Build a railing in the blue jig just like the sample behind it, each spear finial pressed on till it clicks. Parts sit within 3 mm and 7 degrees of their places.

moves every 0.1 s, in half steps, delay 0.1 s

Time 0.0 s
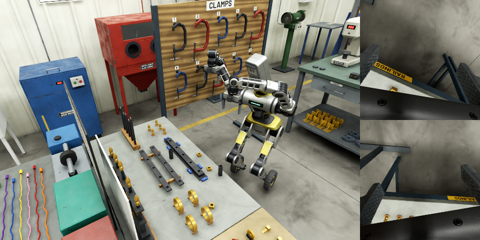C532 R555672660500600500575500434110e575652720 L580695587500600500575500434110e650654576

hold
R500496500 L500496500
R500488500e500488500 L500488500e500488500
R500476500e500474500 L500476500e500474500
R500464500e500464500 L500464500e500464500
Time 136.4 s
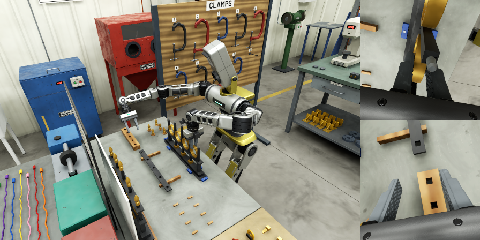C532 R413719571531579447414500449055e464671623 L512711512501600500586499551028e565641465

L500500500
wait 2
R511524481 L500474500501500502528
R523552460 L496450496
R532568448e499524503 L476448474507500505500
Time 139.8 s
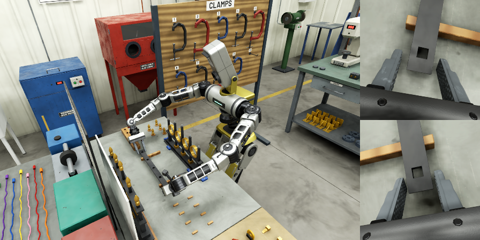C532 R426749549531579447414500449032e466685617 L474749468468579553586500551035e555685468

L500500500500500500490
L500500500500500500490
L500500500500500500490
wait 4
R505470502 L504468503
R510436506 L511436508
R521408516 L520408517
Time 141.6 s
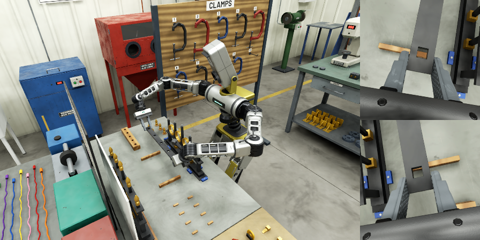C532 R442707562531579447414500449032e469664648 L490707480468579552586500551032e579663454

R552412532e526472543 L552412532e547464495
R562416534 L562416534e552472497
R569426535 L569426535
R571450536 L571450536
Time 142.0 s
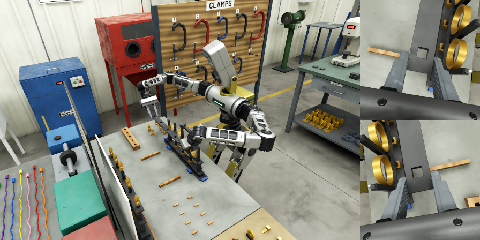C532 R453688569531579447414500449032e474658658 L501688488468579552586500551032e590655454

R571476536 L571476536
R565506533 L565506533
R552526528 L552526528
R529522517 L529520517
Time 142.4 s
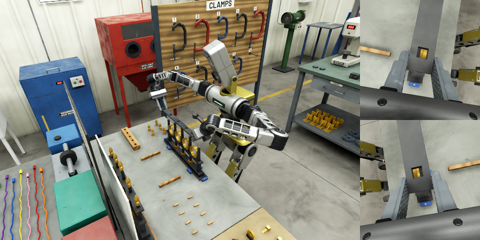C532 R469683577531579447414499449032e482660669 L517683496468579552586501551032e603656453

hold
L500498500
hold
L500498500
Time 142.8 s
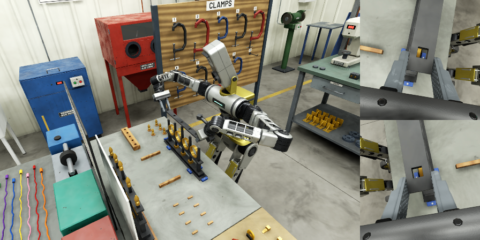C532 R472686580531579447414500449032e484661672 L520686498469579553586500551032e607657454

R500502500 L500504500
R498508501 L500510500
R500520500 L500522500
R500530500 L500530500
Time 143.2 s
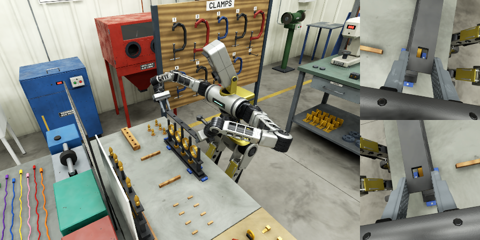C532 R472688580531579447414500449032e484661672 L520688498468579553586500551032e607658453

R501538502 L500538500
R501542502497500499500 L500542500e504506500
R503544501 L503546501
R500546500 L502548499
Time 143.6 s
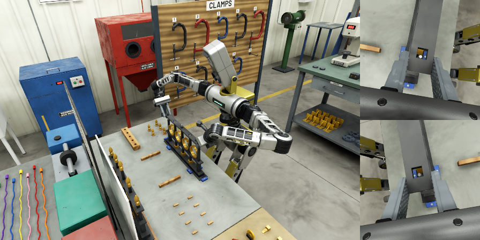C532 R472697580531579447414500449032e485663673 L520697499468579553586500551031e607660453

R500548500 L502550499
R500548500 L500548500
R501530502 L502530499
hold
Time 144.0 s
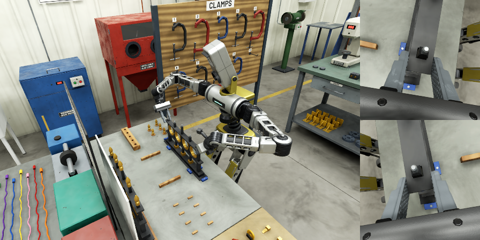C532 R472708579532579447414500449032e486665674 L520708499468578553586500551031e608663453

hold
hold
R500502500503500501523 L500506500499500498523
hold
R500500500
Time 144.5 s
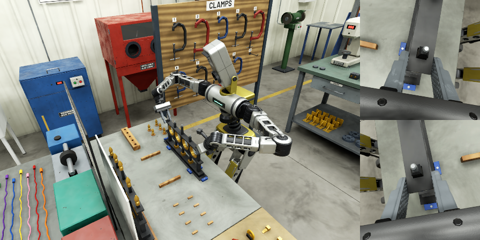C532 R472708580531579447414500449046e486666674 L520708499468579553586500551032e608663453

hold
hold
hold
R489488519500500500490 L511488481
R478478537502502499500 L524476459
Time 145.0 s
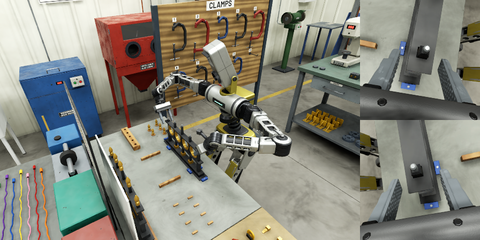C532 R472708580531579447414500449055e486666674 L520708499469579553586500551055e608663453

R477488547511508499500 L535474440
R479506553522514500500 L542480426
R479520553528518502500 L542488413
R481530552529520504500 L541496406
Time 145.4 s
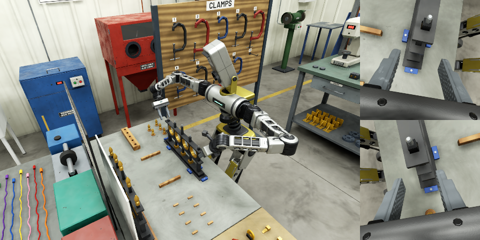C532 R467706589528583452411504454045e489666677 L527703486468579553586500551055e617664455

R485540547529522504500 L537502404
R488546544529522504500 L534504405
R489552537527522505500 L528504417
R489556528528522506500 L523504433
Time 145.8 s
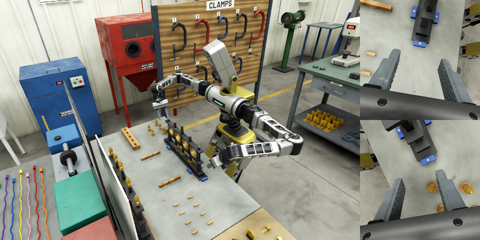C532 R464714600519593467405509471045e491666679 L536703466468579553586500551055e623665457

R493558521528522506500 L513502462
R495558516526524507500
R496560515525524510500
R498558514523522511500e484500486 Le500502500
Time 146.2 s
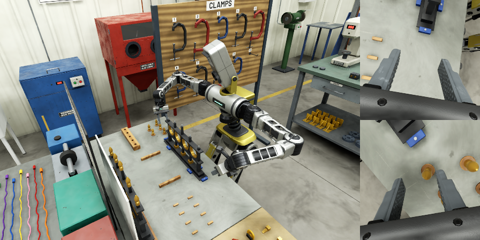C532 R462727605510598484401508490045e489667677 L540704456469579553586500551055e623666457

R497550513521520510500e482500486
R498538510516516510500e487500487
R501520506
R501506502501502502500
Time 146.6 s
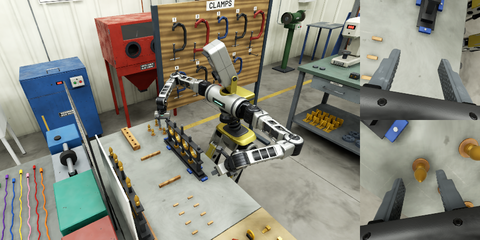C532 R461738608501600499400501506045e486668674 L539704457469579553586500551055e622666457

hold
hold
R500528500502500499500
R501554502 L500500500
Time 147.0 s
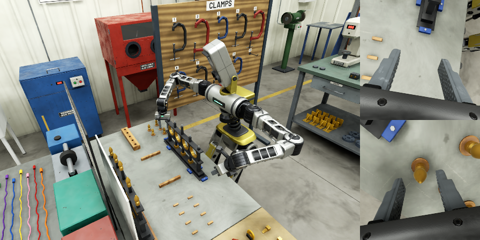C532 R461739608500600499400500507045e486668674 L539704457469579553586500551055e622666457

R501554502
R500538500
R500520500
hold
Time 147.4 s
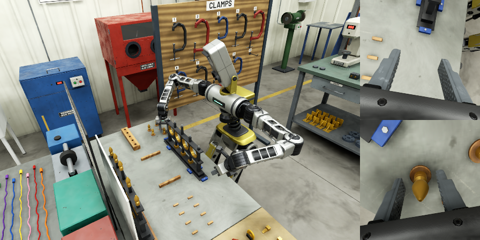C532 R461749608500600500400500507045e484670672 L539704457469579553586500551055e622666457

hold
hold
R500500500500500500460
R500500500500500500460
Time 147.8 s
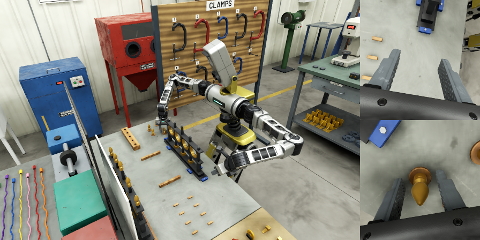C532 R461750608500600500400500507042e484670672 L539704457469579553586500551055e622666457

R500500500500500500473
hold
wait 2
R500472500
R504442498
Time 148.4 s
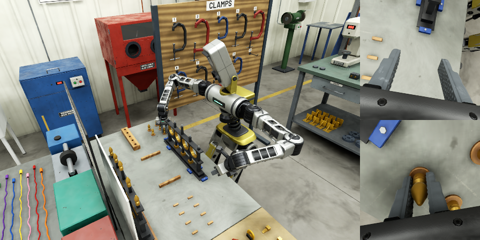C532 R461750608500600500400500507019e484670672 L539704457469579553586500551055e622666457

R518420491
R535412485
R550414475
R559422466
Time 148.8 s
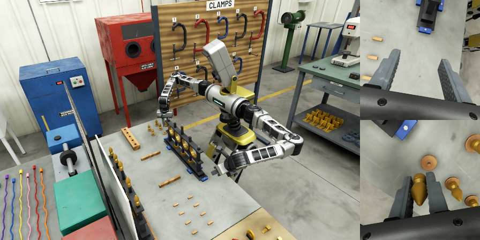C532 R467732606500600500400500507019e486667675 L539704457469579553586500551055e622666457

R564432457
R567438451e467476460
R567444442e456468446
R566448434
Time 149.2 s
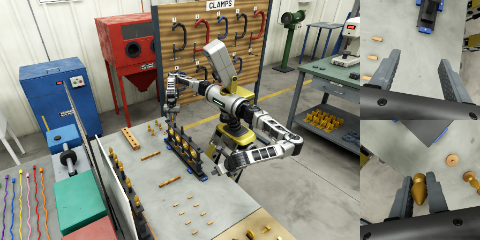C532 R481717597500600500400500507019e482664670 L539704457469579553586500551055e622666457

R563454429
R559458424
R556462419
R554466415e468454386
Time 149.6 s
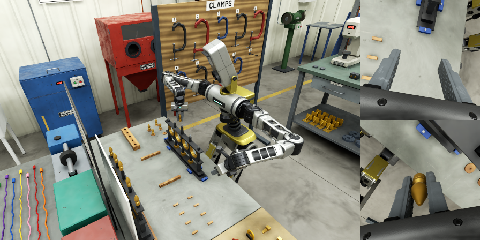C532 R495707581500600501400500507019e471656651 L539704457469579553586500551055e622665457

R551468413
R547470410
R544472409
R542474408
